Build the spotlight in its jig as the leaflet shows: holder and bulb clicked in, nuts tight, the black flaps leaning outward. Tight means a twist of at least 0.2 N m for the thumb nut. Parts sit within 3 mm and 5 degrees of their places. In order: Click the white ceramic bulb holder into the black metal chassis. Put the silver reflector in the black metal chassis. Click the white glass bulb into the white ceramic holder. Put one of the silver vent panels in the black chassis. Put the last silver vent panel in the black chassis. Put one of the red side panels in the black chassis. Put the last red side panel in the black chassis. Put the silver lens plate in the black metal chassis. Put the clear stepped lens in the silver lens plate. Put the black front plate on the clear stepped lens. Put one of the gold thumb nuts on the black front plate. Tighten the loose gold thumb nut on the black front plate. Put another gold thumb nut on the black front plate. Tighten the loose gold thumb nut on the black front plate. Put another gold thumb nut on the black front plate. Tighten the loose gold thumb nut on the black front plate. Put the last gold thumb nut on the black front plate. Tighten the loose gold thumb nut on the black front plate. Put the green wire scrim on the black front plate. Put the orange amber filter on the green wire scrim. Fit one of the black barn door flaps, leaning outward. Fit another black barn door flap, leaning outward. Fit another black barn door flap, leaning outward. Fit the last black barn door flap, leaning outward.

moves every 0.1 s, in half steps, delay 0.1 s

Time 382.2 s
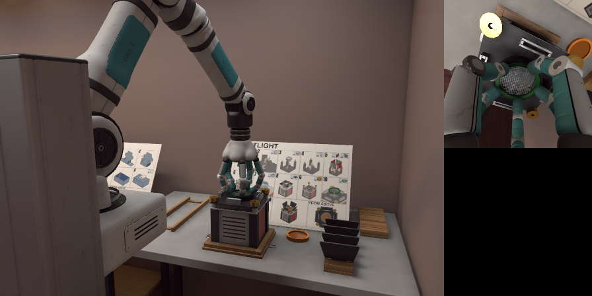C510 R512575499500600500563500422054t500466646i534488646m521529646r479529646l465488646e465448435

Rt500489501i510498501m506509501r494509501l491498501
Rt500495501i506498501m504505501r496505501l494498501
Rt500499500m501502500l498499500
hold
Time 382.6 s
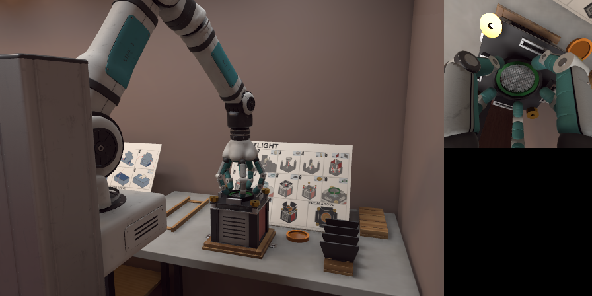C510 R512575499500600500563500422073t500456647i542486647m526536646r474536647l458486646e465448435

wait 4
R501474498t500496500i503499500m502503500r498503500l497499500
R506446498t500495500i504499500m503504500l496499500
R527428501
R552428503
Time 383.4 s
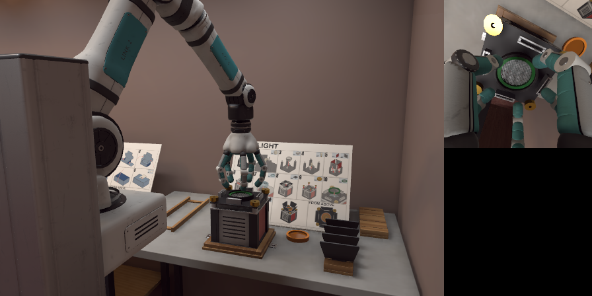C510 R513567499500600500563500422079t500452647i545485647m528539646r472538647l455485646e463447433

R586448506
R610474510
R621506511
R617532510
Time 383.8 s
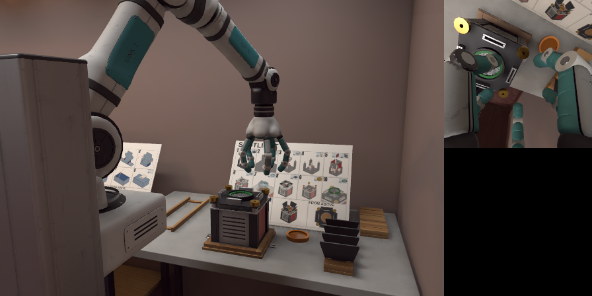C510 R533558501500600500563500422081t500451647i546485647m529540646r472539647l454485646e469449433

R597566507
R576590505
R552610503
R534618503
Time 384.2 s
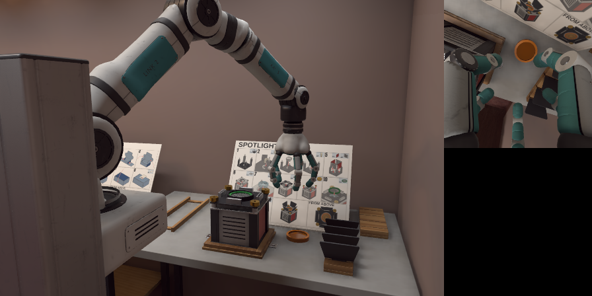C510 R553574503499600499563500422081t500451647i546485647m529540646r472539647l454485646e484463441

R519618501
R510610499
R504586499
R499560498
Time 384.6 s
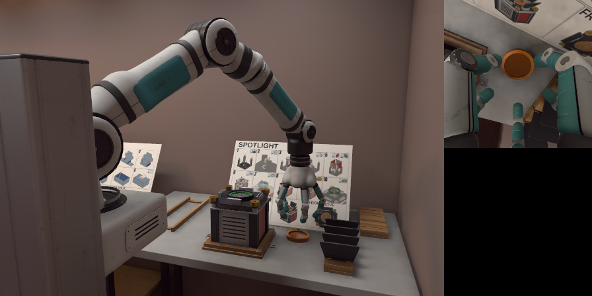C510 R557600503500600499563500422081t500451647i546485647m529540646r472539647l454485646e494479448

R498530499
R498510499
hold
hold
hold
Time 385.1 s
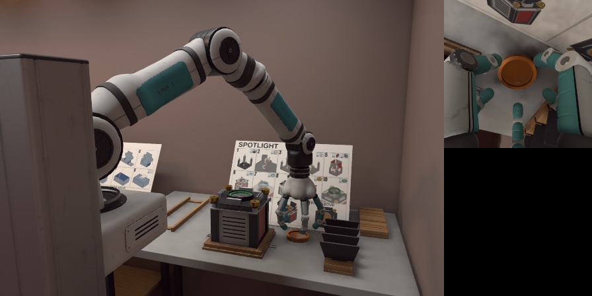C510 R557604503500600500563500422081t500451647i546485647m529540646r472539647l454485646e495481449

hold
hold
R496498499
hold
R498498501
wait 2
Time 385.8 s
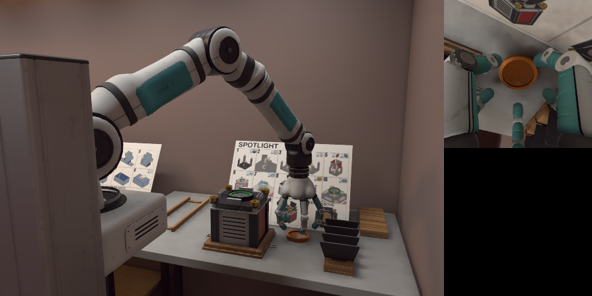C510 R557604503500600500563500422081t500451647i546485647m529540646r472539647l454485646e495481449

R499500498
R499504498
R498512499
R498520499
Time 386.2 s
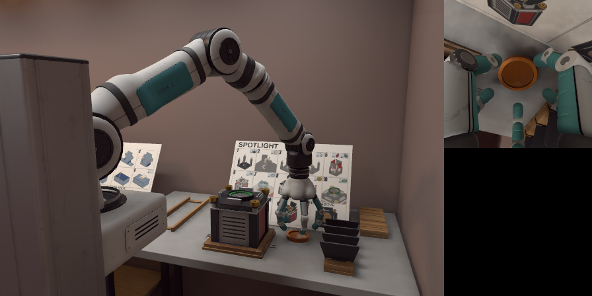C510 R557605503500600500563500422081t500451647i546485647m529540646r472539647l454485646e495481449

R499522498
R499520498
R499516498
R498512499
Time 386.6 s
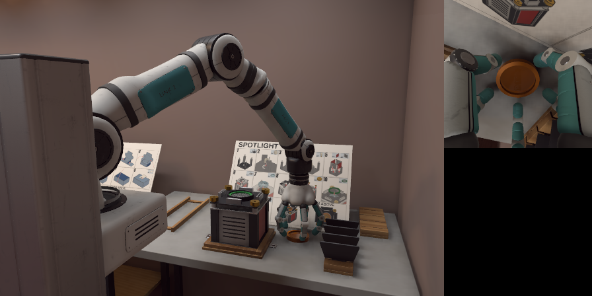C510 R557610503500600500563500422081t500451647i546485647m529540646r472539647l454485646e497484450

R498506499
hold
R500498500
hold
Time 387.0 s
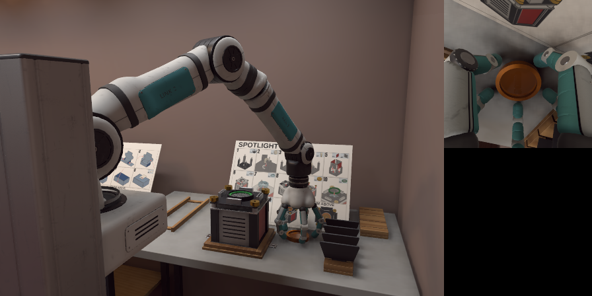C510 R557612503500600500563500422081t500451647i546485647m529540646r472539647l454485646e497485451

Rt500502500i498501500m499499500r502498500l501500500
Rt500505500i495502500m497496500r504495500l505501500
Ri495502500
Rt500505500i495502500m497496500r503495500l504502500
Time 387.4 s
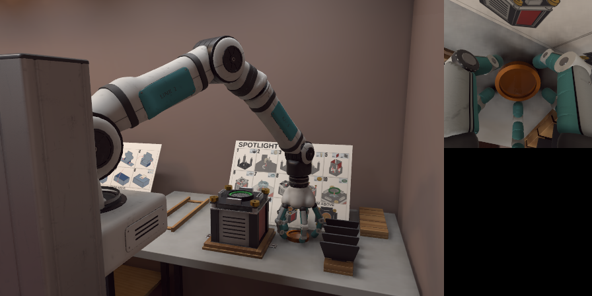C510 R557611503500600500563500422073t500455647i542486647m527537646r475535647l457486646e497485451

Rt500505500i494502500m497496500r503495500l504502500
Rt500505500i495502500m497496500r504495500l504502500
Rt500502500i494502499m497496500r501499499l504501500
Rt500499500i499500499m497496500l505501500
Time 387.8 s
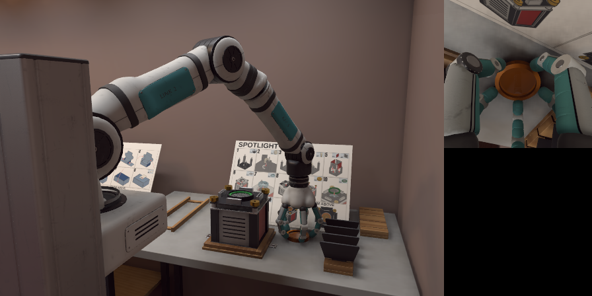C510 R557611504500600500563500422066t500459647i539488647m524533646r476533648l461487647e497485451

Rm499499500l500499500
Rt500507498i491503497m496494498r507491497l508502498
Rt500514496i482506494m491487494r511484494l516505494
Ri482506494m490486494r511485494l517506494
Rt500506498i492502498m496495498r506492497l509503497
Rt500503499i491503497m496495498r506492497l508503497
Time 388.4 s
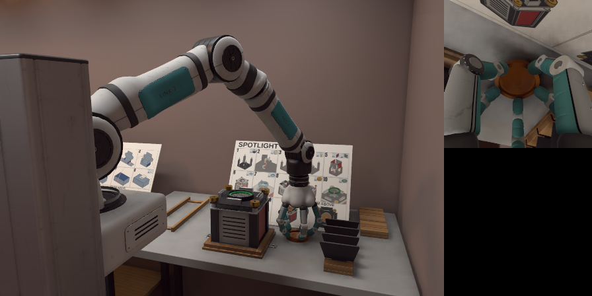C510 R557611504500600500563500422053t500465645i534489646m521528645r479528645l465488645e497485451

Rt500504499i489504497m495494498r506491497l509503497
Rt500505498i488504496m494493497r507490496l511504496
Rt500506499i487504496m494492497r508489496l512504497
R497500497t500507498i486505495m493491496r509488495l513505496
R497478497t500508497i484505494m492490495r510487494l514505495
R497448497t500509497i483506494m491489495r510486494l516505494
R496410499i482506493m491488494r511485493l517506493
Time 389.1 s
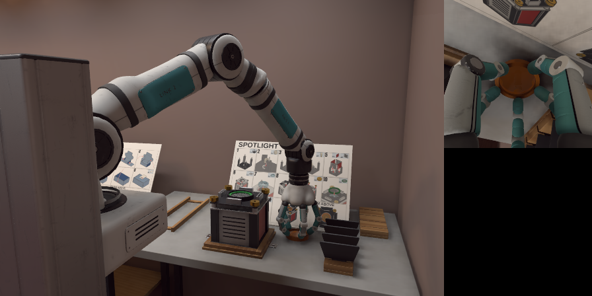C510 R557608503500600500563500422053t500465645i534489646m521528645r480528646l465488646e496484450

R491388498t500510496i481506492m490487493r512484492l518506493
R485376498
R476374496
R464376495
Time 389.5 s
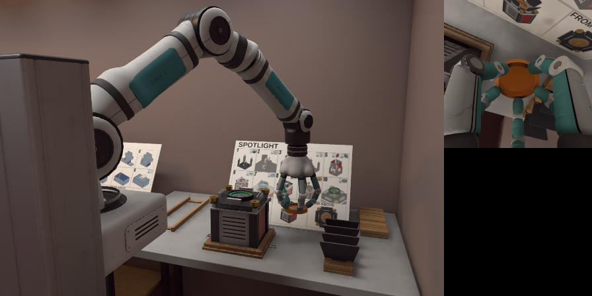C510 R554581503501600500563500422053t500465645i534489646m521528645r480528646l465488646e488467444

R447382494
R425400491
R404422488
R387452487
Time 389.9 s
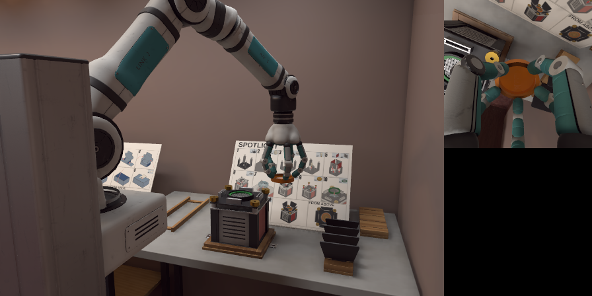C510 R542562502501600500563500422053t500465645i534489646m521528645r480528646l465488646e478456438

R378478485
R389510486
R410534489
R444548492
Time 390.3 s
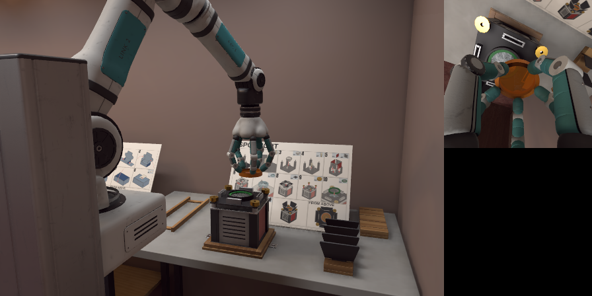C510 R518560499501600500563499422053t500465645i534489646m521528645r480528646l465488646e464446430

R474548495
R491532496
hold
hold
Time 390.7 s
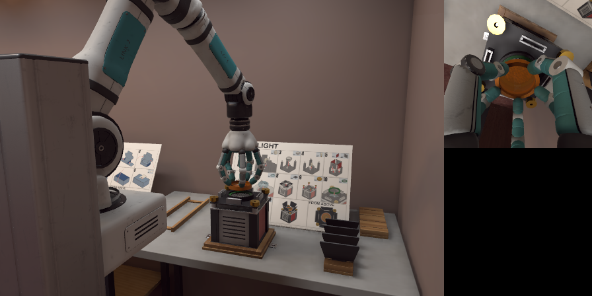C510 R512568499500600500563499422053t500465645i534489646m521528645r480528646l465488646e462446432

R501498498
hold
hold
hold
hold
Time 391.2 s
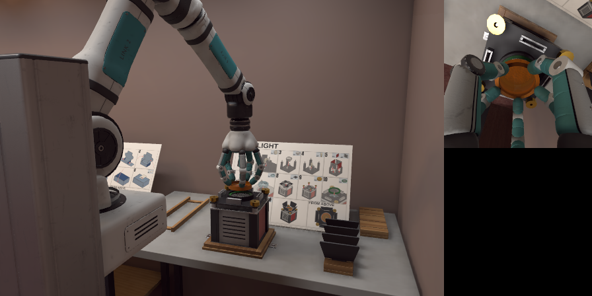C510 R512568499500600500563500422053t500465645i534489646m521528645r480528646l465488646e462446432

hold
R501500496
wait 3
R499504498
R501512498
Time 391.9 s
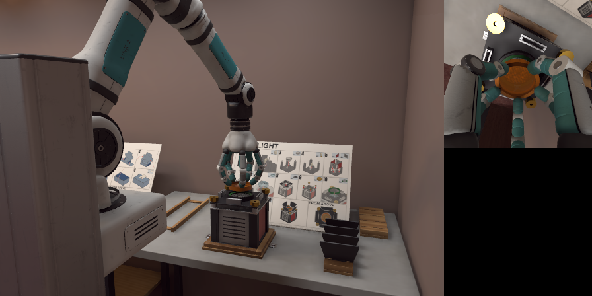C510 R512568499500600500563500422053t500465645i534489646m521528645r480528646l465488646e463446432

R501516498
R499514498
R499510498
R499510498
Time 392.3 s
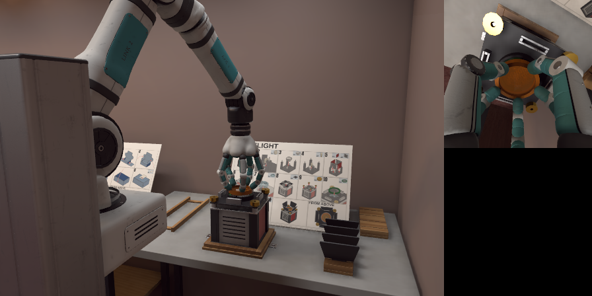C510 R512572499500600500563500422053t500465645i534489646m521528645r480528646l465488646e464447433

R501508498
R499506498
hold
hold
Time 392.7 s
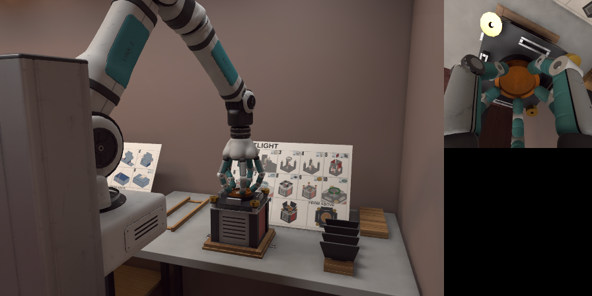C510 R512573499500600500563500422053t500465645i534489646m521528645r480528646l465488646e464448434

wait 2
Rt500509496i483506493m491488494r510485493l517506493
Rt500502499i492503497m496496498r504494497l507503497
Rt500493501i504499500m503505501r497504500l497499500
Rt500490502i508498501m506508502r494508501l493498501
Ri509497501m506509502r493509501l492498501
Rt500495501m504505501r496505501
Ri502499500m501502500l498499500
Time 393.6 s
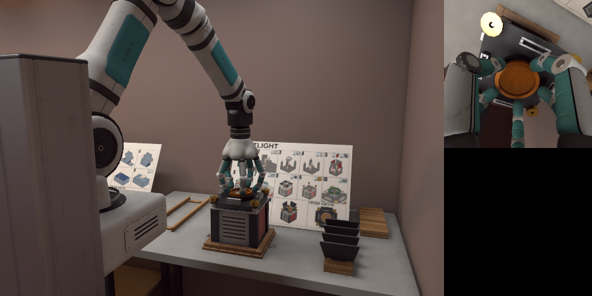C510 R512573499500600500563500422069t500457647i540487647m525534647r475534647l460487646e464448434

hold
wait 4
R501488498
R501470498
R499466498
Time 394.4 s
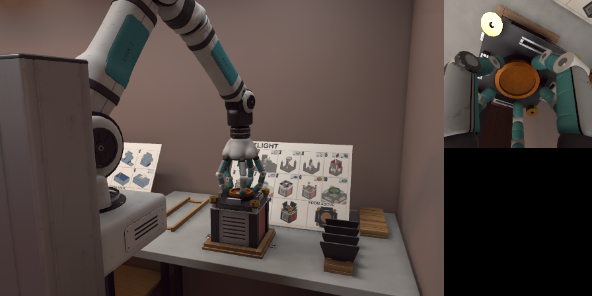C510 R513572499500600500563500422073t500455647i542486647m526536647r474536647l458486647e463447433

hold
R499494498
hold
hold
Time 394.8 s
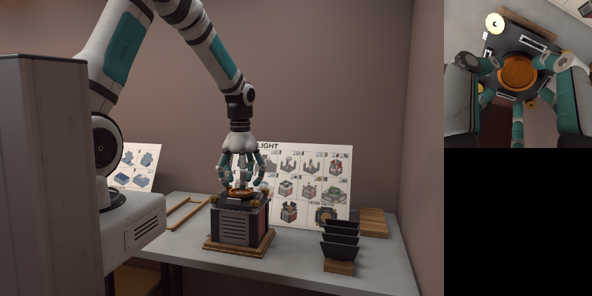C510 R512568499500600500563500422073t500455647i542486647m526536647r474536647l458486647e463446432

R515494494501506502500t500505500i496501500m498496500r502497500l503501500
R534490489503514503500t500508500i493502500m495494500r505494500l506502500
R562492484507526504500t500511500i490503500m494491500r506492500l509503500
R586498479509536504500t500511500i489504500m493491500r507491500l511504500
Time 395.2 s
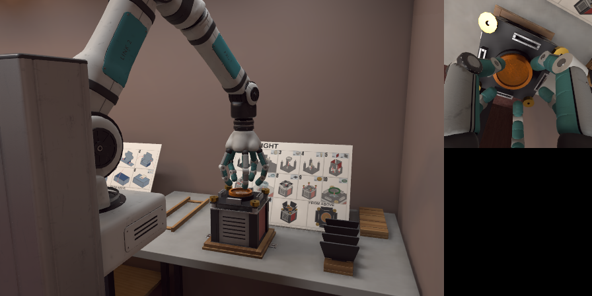C510 R516568498499600500559501419066t500460647i539487647m524533647r475534647l460487647e464447432

R603506477512544505500t500506500i489504500m494491500r507490500l511504500
R611510474512546505500t500506500i495502500m496495500r503495500l505502500
R615512472513548503500t500504500i495502500m497496500r503496500l505502500
R613514472513548503500t500504498i496502498m497496498r503496498l504501498
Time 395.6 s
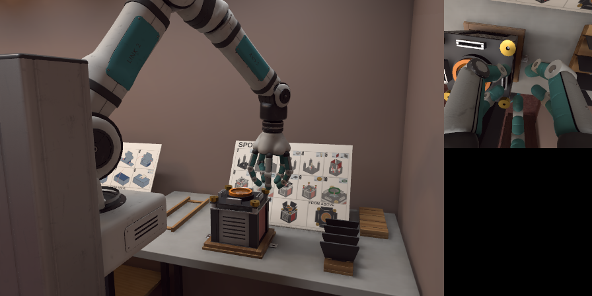C510 R536569494496600509532510406043t500470647i528491647m517523647r483524647l472491647e475451431

R611518474515548500500t500508496i489504495m493490495r507490495l511504496
R612522476514548498500t500501500i499500500m500500499r500499500l501500500
R610528479514548498500m502503501
R605534482514546496500r497504502
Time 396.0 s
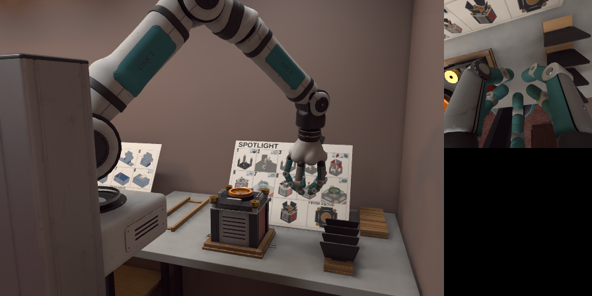C510 R561573489500598519497519402028t500477645i521494644m512517644r487517644l478493644e487458430

R594546489511540495500
R576552496509532495500t500499500
R549552504507520496500i501500500
R524542506
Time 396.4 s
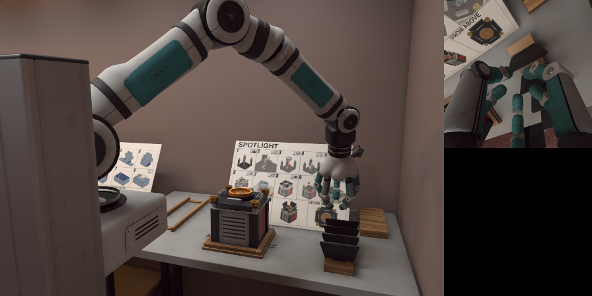C510 R582582486508596526468527409036t500474647i524492646m516522646r484521646l475492646e499469430

R506524507501502498500
hold
R496498501
R498498499499500498500
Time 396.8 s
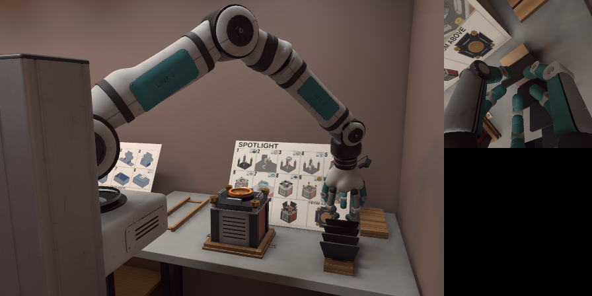C510 R585588488510596528465529411037t500473647i525492646m516522646r484521646l475492646e502474431

hold
hold
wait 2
R496496501
hold
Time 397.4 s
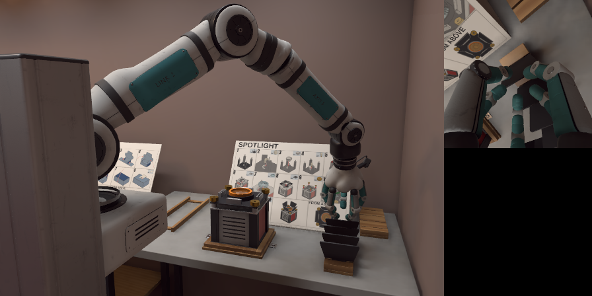C510 R585589488511596527465529411037t500473647i525492646m516522646r484521646l475492646e502474431

hold
hold
R498502501
R499506502
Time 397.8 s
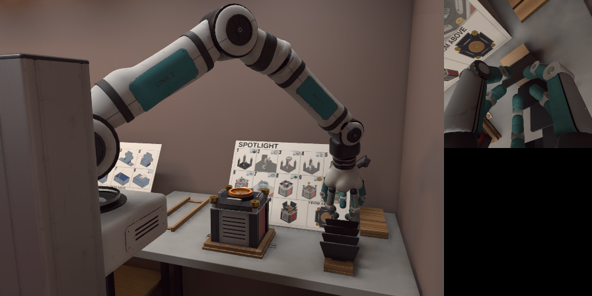C510 R585588488511596527465529411037t500473647i525492646m516522646r484521646l475492646e502474431

R500514506
R502522506
R502526506
R500524506
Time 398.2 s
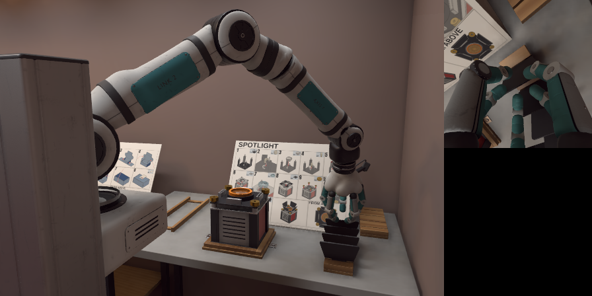C510 R586593489511596527465529411037t500473647i525492646m516522646r484521646l475492646e504477433

R499518504
R501512504
hold
hold
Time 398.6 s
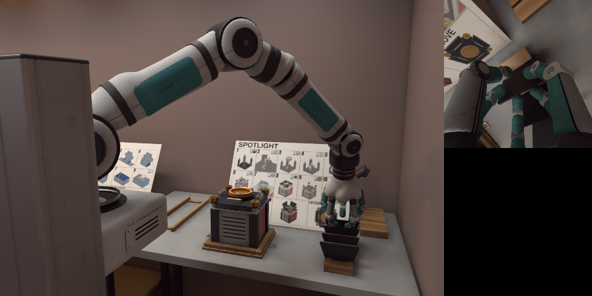C510 R586597491510596527465529411037t500473647i525492646m516522646r484521646l475492646e505479434

R498498499
hold
Rt500502500i499500500m500499500r501499500l501501500
Rt500505500i495501500m498497500r503497500l504502500
hold
Rt500505500i495502500m497497500r503496500l504501500
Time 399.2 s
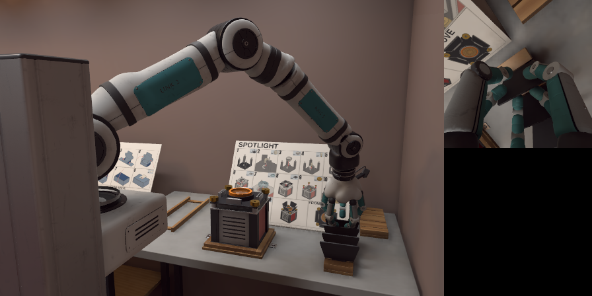C510 R586597491511596527465529411034t500475647i524492647m515521646r485520646l476492646e505480434

Rt500505500i495502500m497497500r503496500l504501500
Rt500505500i495502500m497497500r503496500l504501500
Rt500505500i495502500m498496500r503496500l504501500
Rt500505500i495502500m498496500r503496500l505501500
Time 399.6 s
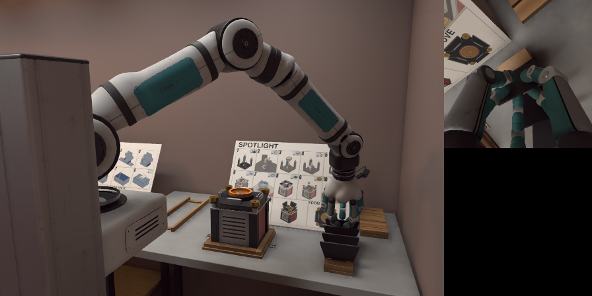C510 R586597491511596527465529411023t500482647i518494647m512517646r489516647l481494646e505479434

Rt500505500i495502500m498496500r503496500l505501500
Rt500505500i494502500m497496500r503496500l505502500
Rt500505500i494502499m497496500r501499499l505502500
Rt500505500i493502499m498498500l505502500
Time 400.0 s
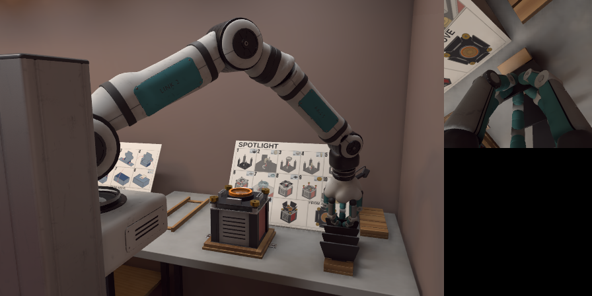C510 R586597491511596527465529411012t500488647i512496648m509513647r491512648l486495647e505479434

Rt500506499i492503500m500500499l506502499
Rt500506499i491503501l507503499
Rr500499500l508503501
Rt500504498m500498499l509503500
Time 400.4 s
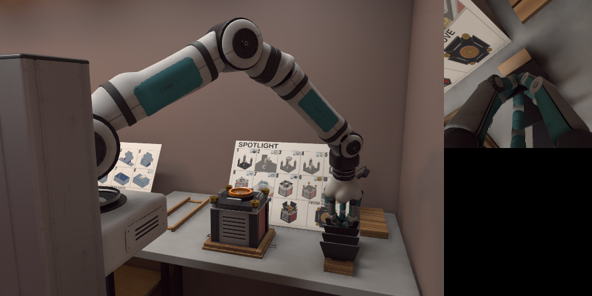C510 R586597491511596527465529411012t500491648i510497651m509514647r491514647l488497648e505479434

Rt500507496i489503493m497494497r503494497l508502494
hold
Rt500506496i490503494
R498492499l506501495
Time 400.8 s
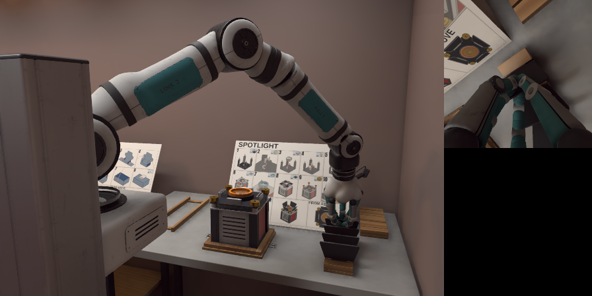C510 R586597491511596527465529411011t500492648i509498651m509514647r492514647l490498649e505480434

R498472499i491503495
R497446497t500504497
R494416493500494500500
R489396489500486500500
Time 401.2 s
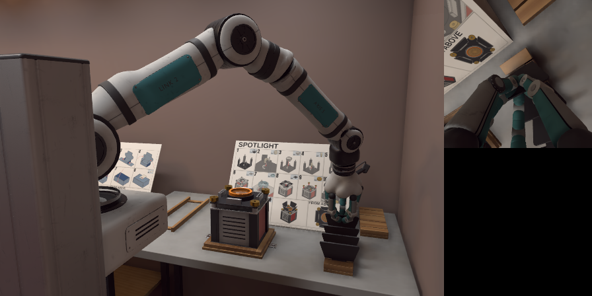C510 R586590490511596527466529411010t500492647i509499650m508514646r492513647l489498648e502474432

R475386476500472500500i492503496l506502497
R459388463502454499500
R445398448502434501500
R434416437502418501500
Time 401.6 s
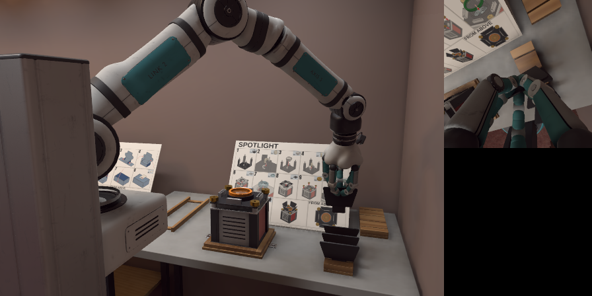C510 R580566485504595530490531405010t500492647i509499650m508513646r492513647l489498648e493461424

R428438430502410501500l505502497
R425456429503406503500i493504496
R423472429501404504500t500503498
R424482431501404504500
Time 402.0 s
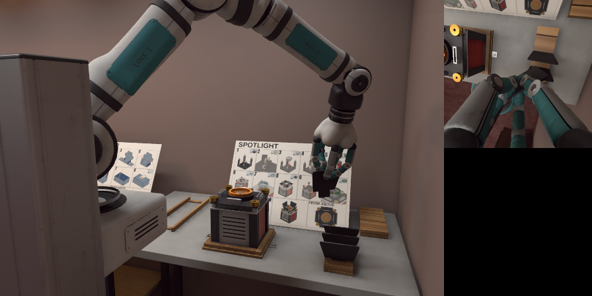C510 R566555472486595529543532415010t500492647i509499650m508513646r492513647l489498648e488455419

R423486438501406504500
R425488445500406506500
R427490457500404506500t500503498
R428492470499404504500l504503497
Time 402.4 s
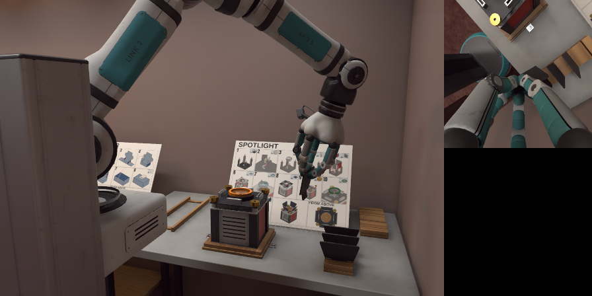C510 R550552459469594514586534462010t500491646i509499650m508513646r492513647l489498648e483450416

R429490484499406504500
R432488493497406505500t500503498
R433490505497404505500i494504496
R434490518497404503500
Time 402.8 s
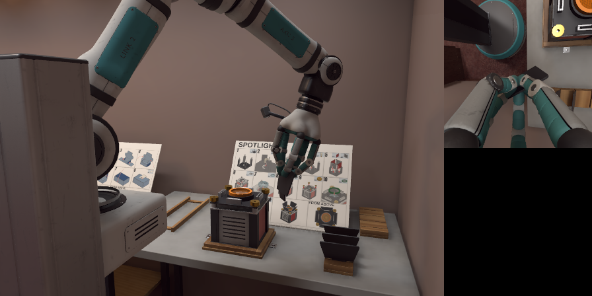C510 R535550454465593490590536526010t500491646i509499650m508513646r492513647l489498647e476447418

R435490530497406503500t500503498
R438488539497408503500
R440488553497408503500i494505497
R440488564496408501500t500503498
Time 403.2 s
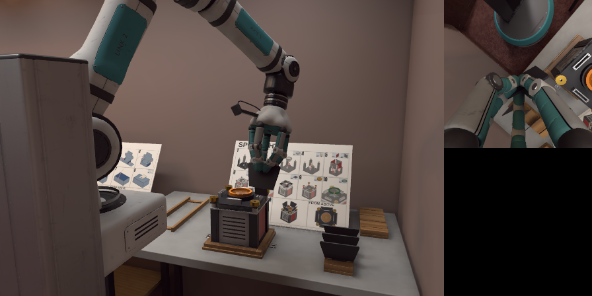C510 R521548461481592465545539580010t500491646i509499650m508513646r492513647l489498647e463443423

R441488574496408501500
R445490581498408501500
R447492587498408501500
R447494587498408501500
